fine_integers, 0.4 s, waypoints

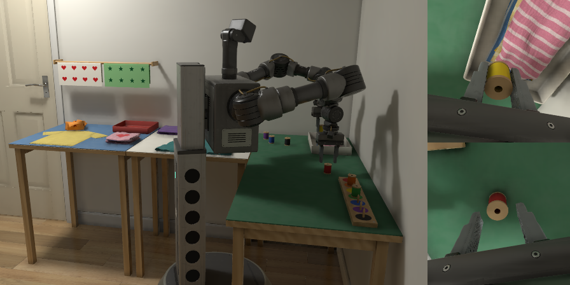R 491 -48 822, 0 0 -100, -98 21 0, 50. L 621 310 873, 0 0 -100, 98 -18 0, 31. Base. Camera -301 -1629 1332, 17 95 -25, 99 -17 1
49063,-4824,82155,19698,-24458,-81,4960,62059,30961,87338,24085,20154,77,3089,0,0,0

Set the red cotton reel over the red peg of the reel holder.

49185,-4854,77628,19706,-24456,16,4960,62054,30959,87347,24087,20156,78,2239,1,0,-1
